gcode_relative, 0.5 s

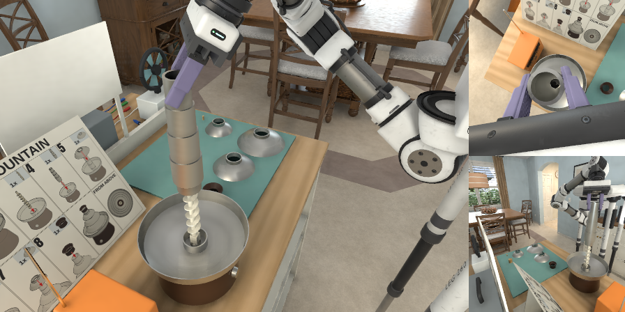R 624 335 453, 40 36 -84, 66 -75 0, 38. Base. Camera 351 648 654, 38 -69 -62, -87 -49 0

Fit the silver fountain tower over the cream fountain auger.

G91 G1 X-0.3 Y1.1 Z-6.1 A0.0 B0.0 C0.0 S24.4
